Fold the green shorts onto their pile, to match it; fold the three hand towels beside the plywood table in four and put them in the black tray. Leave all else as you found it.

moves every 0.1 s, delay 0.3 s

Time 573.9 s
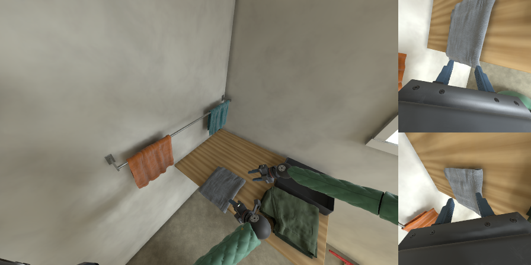C537 R590706389433569529554571454051e678608274 L550706341471566569554571455050e457695243 E509537

B496505495
B489515485
B482525473
B476534463
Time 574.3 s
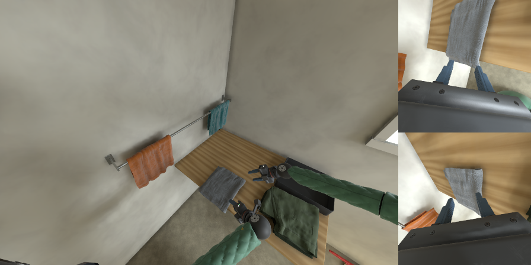C537 R589706388433569529553571454051e677608274 L549706340471566569554571454050e456695242 E509537

B470543454
B466550448
B463553444
B463553444
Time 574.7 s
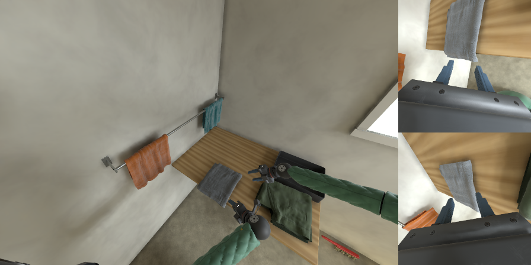C538 R588706387433569529554571454051e678607277 L548706339471566569554571454050e456695241 E509537

B463553444
B467547449
B470542454
L501500500 B474536462
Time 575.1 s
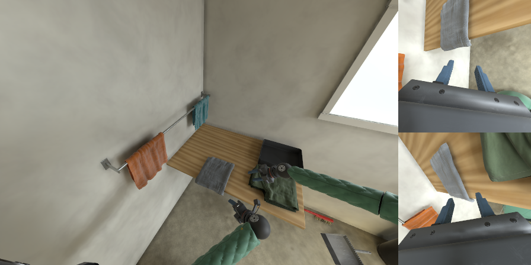C537 R590705389434569529554571455051e679608276 L550706341471566569554571455050e457695244 E509537

B480527471
B488517482
hold
hold
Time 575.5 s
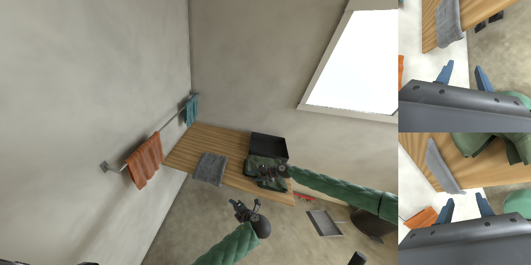C537 R591706390433569529554571454051e680609278 L550706342471566569554571454050e459695245 E509537

hold
hold
hold
hold
